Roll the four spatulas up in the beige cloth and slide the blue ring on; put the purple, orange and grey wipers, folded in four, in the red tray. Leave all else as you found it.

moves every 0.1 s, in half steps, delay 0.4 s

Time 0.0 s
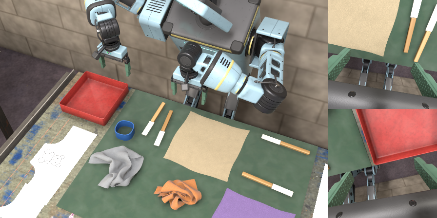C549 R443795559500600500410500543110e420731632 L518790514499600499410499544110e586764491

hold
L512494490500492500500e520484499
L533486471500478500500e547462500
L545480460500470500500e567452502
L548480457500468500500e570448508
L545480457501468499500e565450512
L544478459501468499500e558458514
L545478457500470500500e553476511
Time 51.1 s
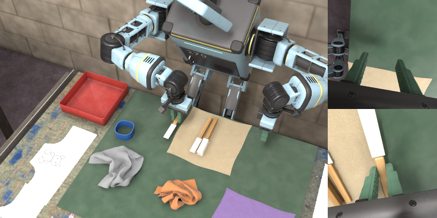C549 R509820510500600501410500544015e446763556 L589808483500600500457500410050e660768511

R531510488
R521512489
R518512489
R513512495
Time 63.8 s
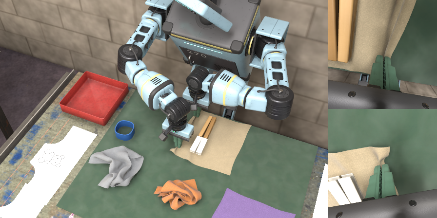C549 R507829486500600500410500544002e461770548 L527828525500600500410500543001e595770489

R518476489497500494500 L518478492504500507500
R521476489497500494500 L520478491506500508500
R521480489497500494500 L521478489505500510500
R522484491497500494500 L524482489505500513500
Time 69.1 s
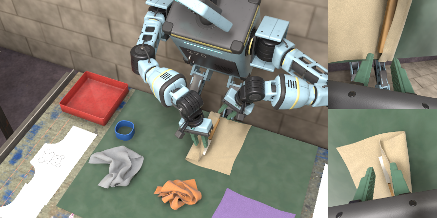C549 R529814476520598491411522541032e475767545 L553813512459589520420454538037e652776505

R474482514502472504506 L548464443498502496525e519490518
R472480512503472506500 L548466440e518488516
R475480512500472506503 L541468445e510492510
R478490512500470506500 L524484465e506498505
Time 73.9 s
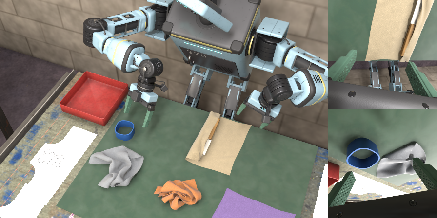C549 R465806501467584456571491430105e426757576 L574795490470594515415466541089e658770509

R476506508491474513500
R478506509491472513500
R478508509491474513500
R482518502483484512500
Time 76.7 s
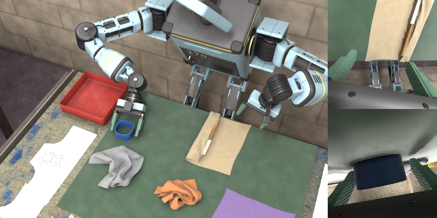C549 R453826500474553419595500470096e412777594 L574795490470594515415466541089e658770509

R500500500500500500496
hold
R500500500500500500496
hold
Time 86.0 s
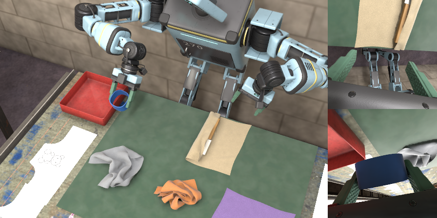C549 R449801519467577445586500449074e413759605 L570793505469594515415466541089e653771523

R500452500e504466504 L500454500e494466500
R500452500499500501500e504466504 L500454500e494464500
R500456500e504466504 L500458500e496466502
R500460500e506468505 L500460500e496468502
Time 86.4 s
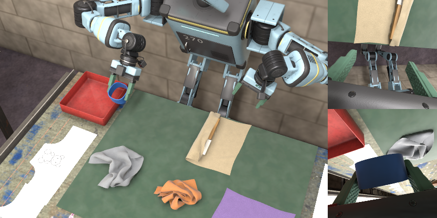C549 R449790519466576444586500449074e413754605 L570782505469594514416466541089e651766522

R500460500e506466505 L500460500e496466504
R500456500499500499500e506460508 L500458500499500501500e497462506
R501460501e506464508 L501462501e497466506
R500466503e507470507 L500466503e496470504
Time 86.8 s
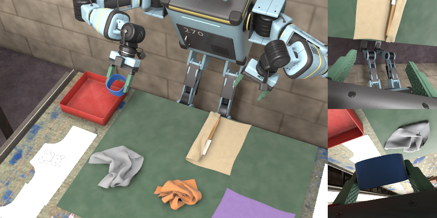C549 R449780519466576444586500449074e414747606 L570772505469594514416466541089e650758522

R500464500499500501500e509468508 L499464501e495468506
R500466500e510466510 L500466500e496466510
R500462500e513462512 L501462499e495462511
R500460500e516462512 L500460500e493462513
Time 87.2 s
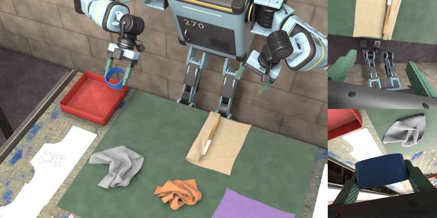C549 R449770519466575444586500449074e415739607 L570762505469594514416466541089e649750523

R500468500501500499500e517466514 L500466500e492466514
R500478500e520472513 L499476499e491470516
R499492499501500499500e519482512 L500488497501500499500e492478514
R500506497504500498500e511502505 L500502497503500497500e490496507
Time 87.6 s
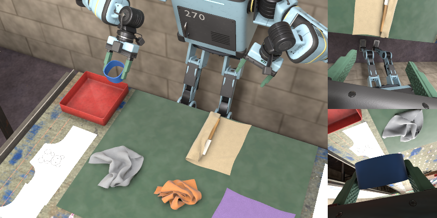C549 R449762519466575443586500449074e418731609 L570754505468594514416466542089e648742525

R499512499e504512498 L499508499
L499502499
hold
R501490501
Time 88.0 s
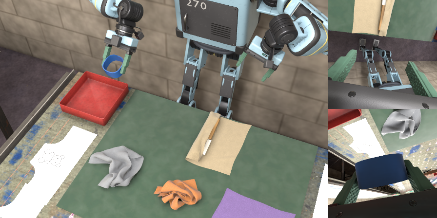C549 R449756519467576444586500449074e422724612 L570748505469594514416466542089e647736528

hold
B500497500
B500490500
L497498503500500500500 B500482500
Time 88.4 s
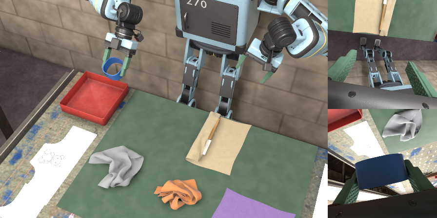C549 R449758519467577445586500448074e422726612 L570749505470594515415466541089e646737528

L493496504 B500476500
B500472500
B500472500
B500475500
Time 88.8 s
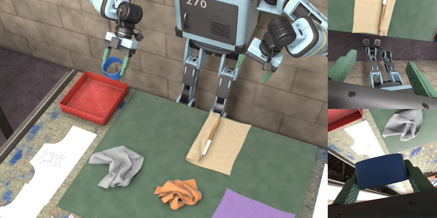C549 R448758519467577445586501448074e421726613 L569749505469594515415466541089e644737529

B500481500
B500489500
hold
hold
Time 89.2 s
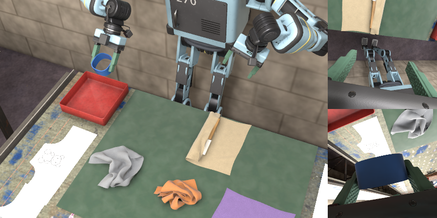C549 R437758525467577445586500448074e410726618 L558749511470594515415466541089e634737534

R504500498 L504502498 B500500500
R500500500 L497500500
L487500505502502504500
L478502509503504508500
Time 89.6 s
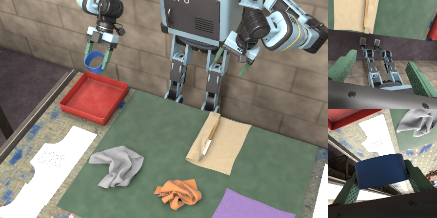C549 R431758528467577445586500448074e405726620 L552749513470594515415466541089e628737537

L471506511507504512500
L458506516509506517500
L447506522512508522500
L437504529514508526500
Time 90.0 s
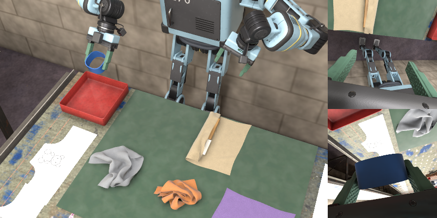C549 R432758527467577445586500448074e405726620 L552749513469594516416465541089e628737536

L430502533517508532500
L425496536520508538500e476548499
L421492538525506540500e472556501
L419484539530502544500e473558505
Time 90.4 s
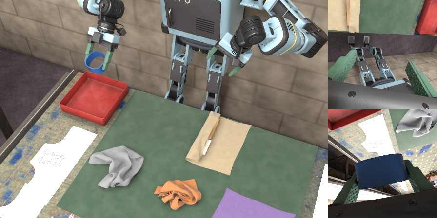C549 R432758527467577445586500448074e405726620 L543751517458588524423452542089e625741536

L422476537533500547500e473562511
L428468534536496550500
L436462525540492551500
L445464517543490548500
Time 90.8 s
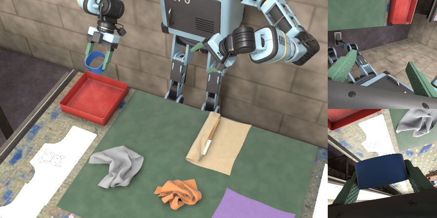C549 R432758527467577445586500448074e405726620 L526750525438568539442427537089e620751535

L455472516544490547500
L468480514542488542500
L479486508544486538500
L490492499545482537500e489574561
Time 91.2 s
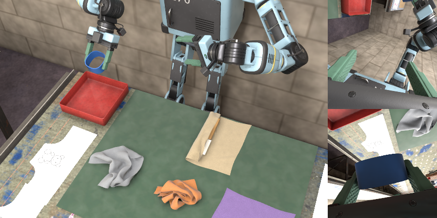C549 R432758527467577445586500448074e405726620 L510744532419529551474404512089e614765538

L498500490546480535500e492572570
L505506483545478531500e491568577
L513514474546474527500e491564582
L522524468549472524500e496560589
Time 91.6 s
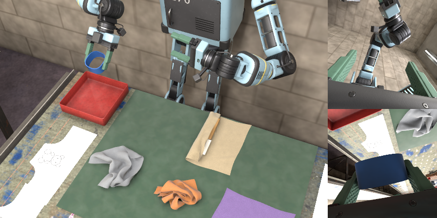C549 R432758527467577445586500448074e405726620 L503739534412489547503402483089e609782548

L530536462552472521500e497554593
L535546459550470517500e497544593
L541558459549468513500e500538596
L547568459548468510500e500530599
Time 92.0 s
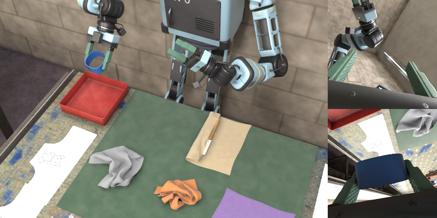C549 R432758527467577445586500448074e405726620 L504740531414452518535420451089e607797565

L551576463548470507500e499522598
L554582471547470506500e500516596
L556590478545470501500
L556588484542474499500
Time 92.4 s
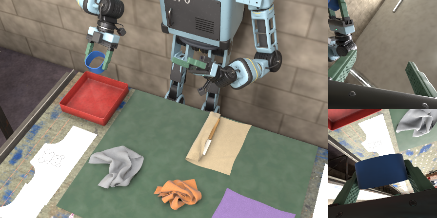C549 R432758527467577445586500448074e405726620 L510749523421441483554445436089e607807585

L556586492541476497500
L554584501538478497500
L553580505535478497500
L547572508531482496500
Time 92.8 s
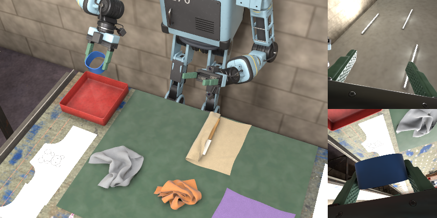C549 R432758527467577445586500448074e405726620 L524769515434454441573475437089e608811607

L544566511528484496500
L539558514524486495500
L533548514521490495500e499488540
L527538512517492497500e497490530
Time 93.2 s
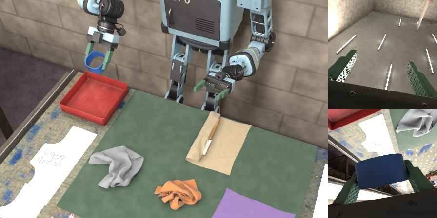C549 R432758527467577445586500448074e405726620 L536788515445476420583491446089e608810624

L520530511513494498500e498492523
L513520507507496498500e499496516
L506508503503498500500e499498507
Le499500501
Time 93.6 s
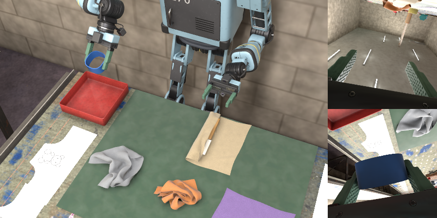C549 R432758527467577445586500448074e405726620 L545801518453493412588498453089e609807634

hold
hold
hold
hold
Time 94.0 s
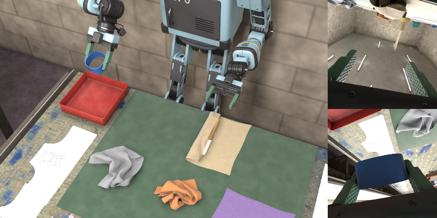C549 R432758527467577445586500448074e405726620 L548806519456500410590500456089e608806637

L494514492500498500500
L488530481
L486534476500498500500
L486534476500498500503
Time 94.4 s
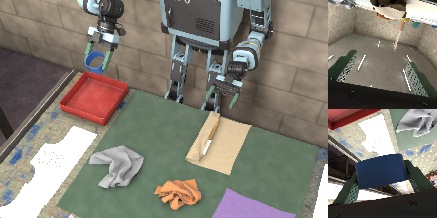C549 R432758527467577445586500448074e405726620 L548806519456500410590500456089e608806637

L488534478501498499500
L489532479501498499500
L492528485
L496524493
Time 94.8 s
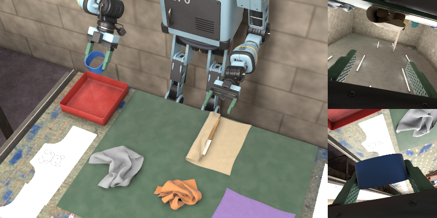C549 R432758527467577445586500448074e405726620 L546811516457500410590500457089e604808635

L498522496
L498522496e482502499
L497522494e477502501
L497524494e479502499
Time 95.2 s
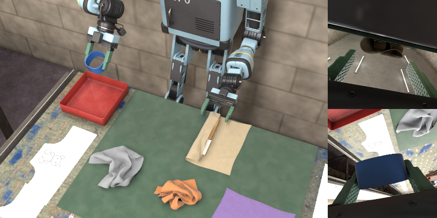C549 R432758527467577445586500448074e405726620 L544818511458500409591500458092e599809632

L498518493e487502496
L497510492e493502493
L497506492e494502492
L496508493e496502493
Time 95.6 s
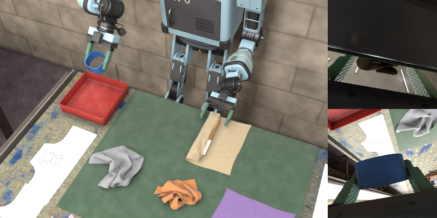C549 R432758527467577445586500448074e405726620 L543822510458500409591500458092e595810631

Le497502494
hold
hold
L500498500500500500493
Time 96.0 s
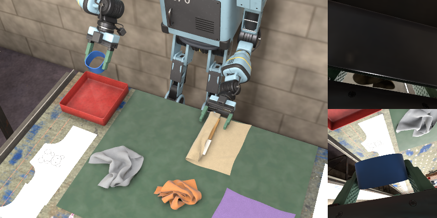C549 R432758527467577445586500448074e405726620 L542825509458500409591500458092e593810630

L501500499
L501502499500500500493
hold
hold
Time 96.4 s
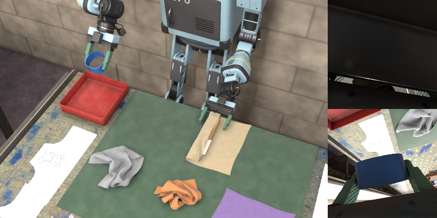C549 R432758527467577445586500448074e405726620 L542826508458500409591500458092e593811629

L500500500500500500493
hold
L499500499500500500493
hold
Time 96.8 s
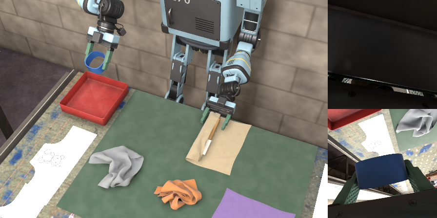C549 R432758527467577445586500448074e405726620 L542826508458500409591500458079e593811629

hold
L500500500500500500496
hold
L500500500500500500496
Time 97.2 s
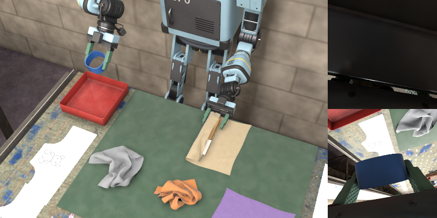C549 R432758527467577445586500448074e405726620 L542826508458500409591500458065e593811629

hold
L500500500500500500496
hold
L500500500500500500496
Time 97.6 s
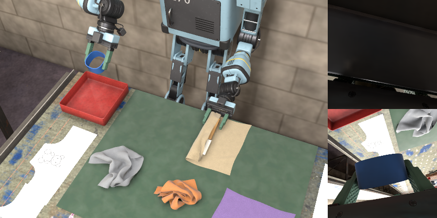C549 R432758527467577445586500448074e405726620 L542826508458500409591500458061e593811629

hold
L500500500500500500497
hold
hold
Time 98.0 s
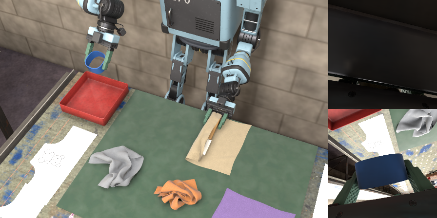C549 R432758527467577445586500448074e405726620 L542826508458500409591500458053e593811629

hold
hold
hold
hold
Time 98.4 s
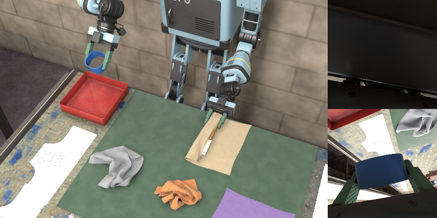C549 R432758527467577445586500448074e405726620 L542826508458500409591500458046e593811629

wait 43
L500500500500500500495
hold
hold
hold
L500500500500500500496
hold
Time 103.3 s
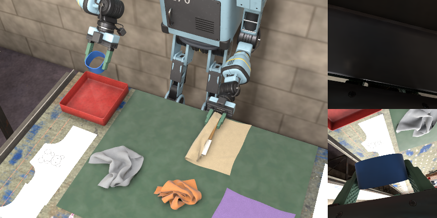C549 R432758527467577445586500448074e405726620 L542826508458500409591500458041e593811629

hold
hold
L501500501500500500496
hold
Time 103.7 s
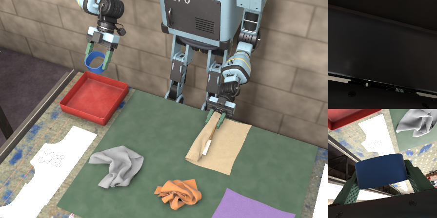C549 R432758527467577445586500448074e405726620 L542826508458500409591500458037e593811629

hold
L500502500500500500493
hold
L501502499500498500494
hold
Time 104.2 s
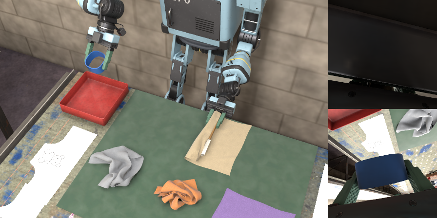C549 R432758527467577445586500448074e405726620 L542826508458500409591500458034e593811629

L501502499500500500493
L501502499500500500504
hold
hold
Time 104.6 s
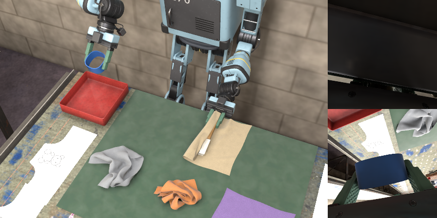C549 R432758527467577445586500448074e405726620 L542826508458500409591500458033e592811629

hold
hold
hold
hold
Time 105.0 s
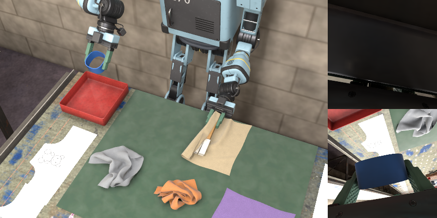C549 R432758527467577445586500448074e405726620 L542826508458500409591500458033e592811629

hold
hold
hold
L499500501
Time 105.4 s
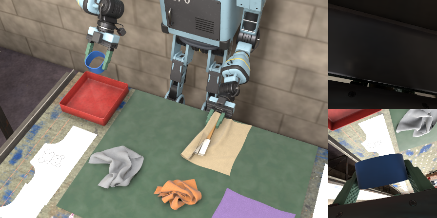C549 R432758527467577445586500448074e405726620 L542826508458500409591500458033e592811629

L494500503
L490500505500502500500
L490500505
L490500505
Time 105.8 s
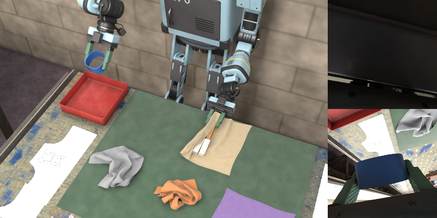C549 R432758527467577445586500448074e405726620 L542826508458500409591500458033e592811629

L489500506
L489498506500502500500
L490498505
hold
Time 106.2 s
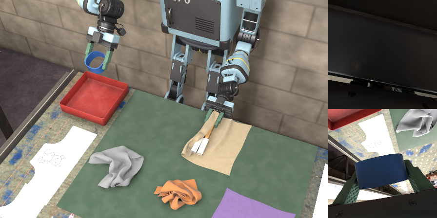C549 R432758527467577445586500448074e405726620 L540826509458500409591500458033e591811629

hold
L500500500
hold
hold
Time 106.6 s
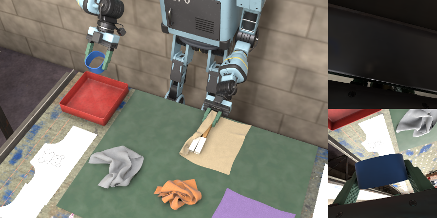C549 R432758527467577445586500448074e405726620 L538826510457500410590500457033e590810630

hold
hold
hold
hold
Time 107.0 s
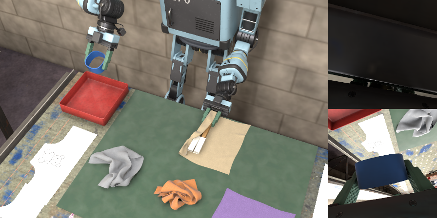C549 R432758527467577445586500448074e405726620 L538826510457500410590500457033e590810630

hold
hold
hold
hold
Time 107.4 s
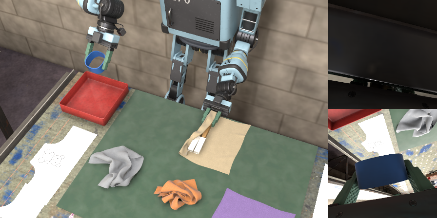C549 R432758527467577445586500448074e405726620 L538826510457500410590500457033e590810630

hold
hold
hold
hold
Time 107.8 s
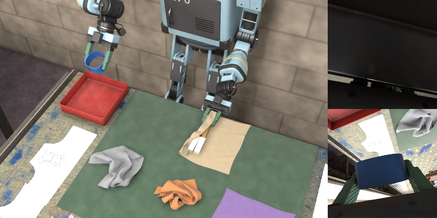C549 R432758527467577445586500448074e405726620 L538826510457500410590500457033e590810630

hold
hold
hold
L500502500
